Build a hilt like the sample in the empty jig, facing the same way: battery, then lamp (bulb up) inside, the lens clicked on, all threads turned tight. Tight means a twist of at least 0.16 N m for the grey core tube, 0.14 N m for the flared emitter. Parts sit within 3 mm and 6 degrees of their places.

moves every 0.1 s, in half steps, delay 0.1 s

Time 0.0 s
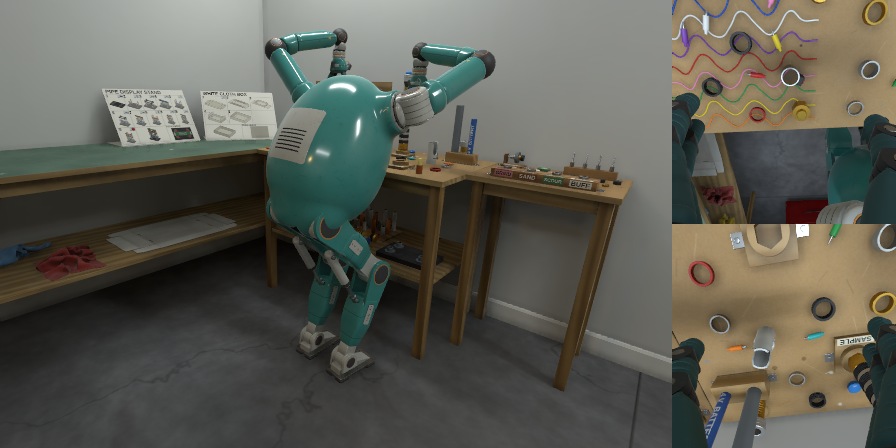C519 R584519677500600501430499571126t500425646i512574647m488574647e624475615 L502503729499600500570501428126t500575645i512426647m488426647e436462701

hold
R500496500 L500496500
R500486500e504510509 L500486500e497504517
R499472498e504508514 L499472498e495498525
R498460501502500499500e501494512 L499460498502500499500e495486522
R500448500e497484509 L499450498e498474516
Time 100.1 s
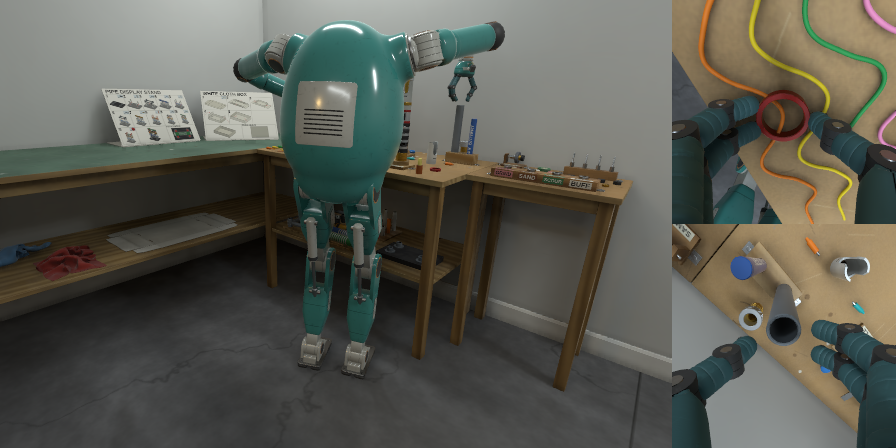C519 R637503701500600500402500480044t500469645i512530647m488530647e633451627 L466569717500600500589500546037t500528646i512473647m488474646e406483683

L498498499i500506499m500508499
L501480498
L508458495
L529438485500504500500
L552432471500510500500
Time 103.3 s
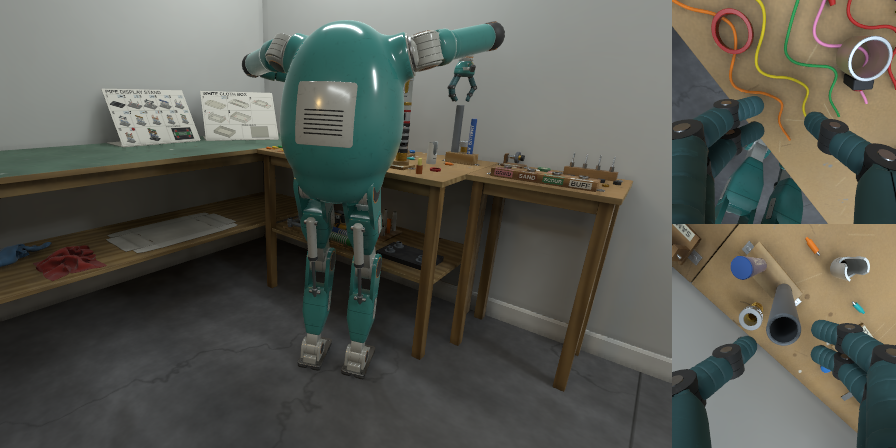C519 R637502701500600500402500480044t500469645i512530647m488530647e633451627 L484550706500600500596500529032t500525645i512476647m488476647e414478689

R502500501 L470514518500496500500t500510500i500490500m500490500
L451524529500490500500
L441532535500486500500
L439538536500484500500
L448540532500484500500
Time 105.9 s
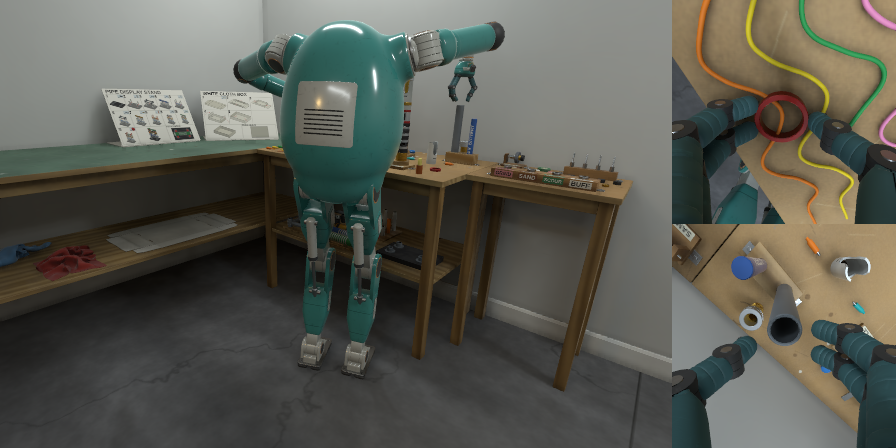C519 R637503701500600500402500480044t500469645i512530647m488530647e633451627 L466569717500600500590500544039t500528646i512472647m488471647e406484683

Lt500491498i500504499m500506499
L499494497t500490498i500505499m500507499
L502472496t500492498i500506499m500508499
L518448491501504498500t500492498i500507499
L541432478501508498500
L561434464500514500500
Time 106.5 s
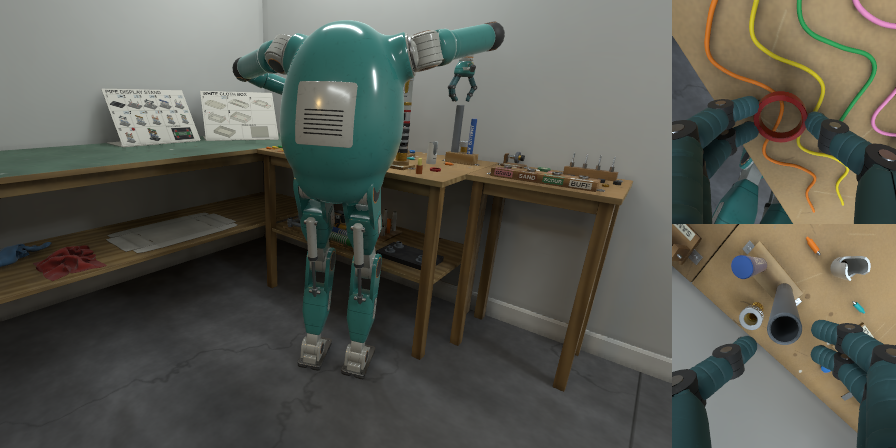C519 R637502701500600500402500480044t500469645i512530647m488530647e633451627 L468563716500600500590500543036t500526645i512473646m488472647e406482683

L574442457500520500500e535484527
L581454452500524500500e547490531
L584462451499528502500
L587464450500530500500
L586470447500532500500
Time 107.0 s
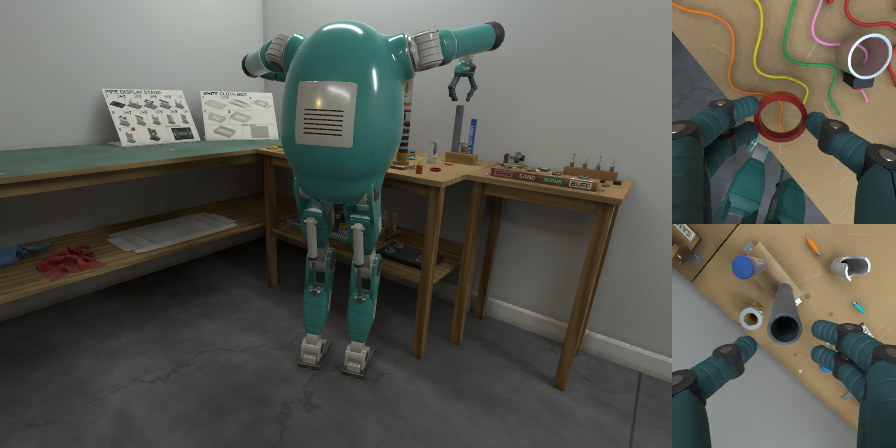C519 R637502701500600500402500480044t500469645i512530647m488530647e633451627 L487549704500600500597500525036t500526645i512473646m488472647e415478690

L587470446500532500500
L588470447500530500500
L588472447498530499500
L588472447498532499500
L587470448500532500500
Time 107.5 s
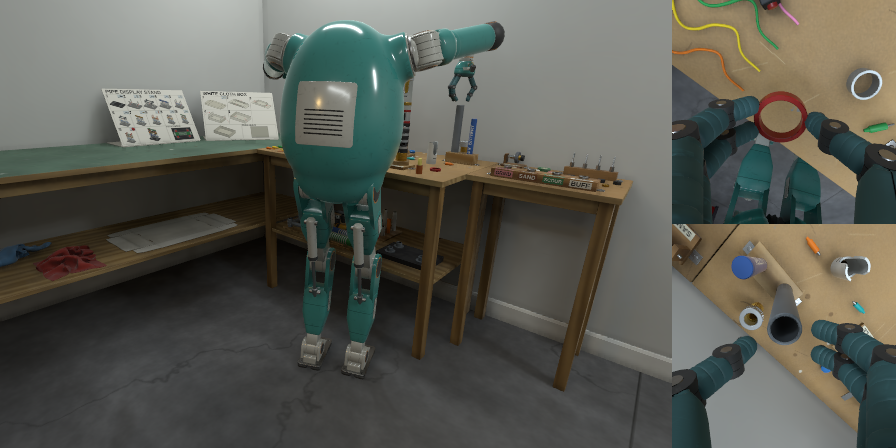C519 R637502701500600500402500480044t500469645i512530647m488530647e633451627 L510541690500600500600500496036t500526645i512473646m488472647e436479698

L587470448500530500500
L587472448500530500500
L586472447500530500500
L587472446500532500500
L587472446500532500500
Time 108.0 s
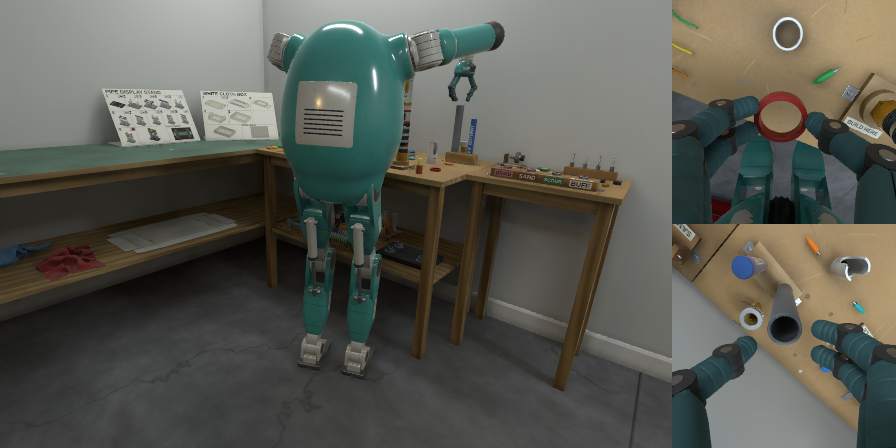C519 R637502701500600500402500480044t500469645i512530647m488530647e633451627 L534533677500600500595500468036t500526645i512473646m488472647e463477699

L587472448500530500500
L588472447499528497500
L586478447499524497500
L585484449500518500500
L572492456500510500500
